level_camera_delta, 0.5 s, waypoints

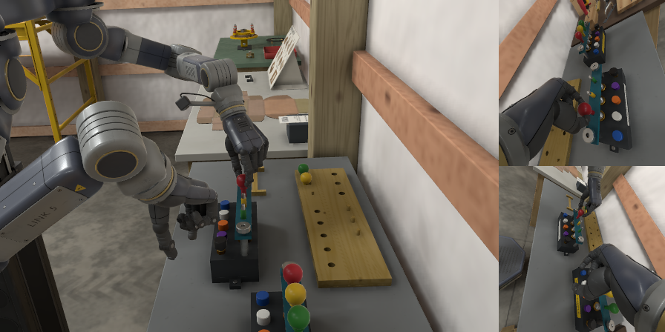R -117 383 555, 0 100 0, 47 0 88, 21, tips 15 22 124, 15 72 125, 6 43 74, -10 40 66, -21 39 60. L -31 444 869, 1 100 -2, -50 2 87, 12, tips 14 -27 123, 15 -64 124, 7 -44 63, -11 -43 56, -22 -42 51. Base. Camera 598, -2 43 90, 100 4 0

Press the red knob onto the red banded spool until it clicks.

R503501500500500500501t500500500i500500500m500500500r500500500l500500499 L502500500500500500488t505464485i507533484m500500500r500500500l501501501 B500500500
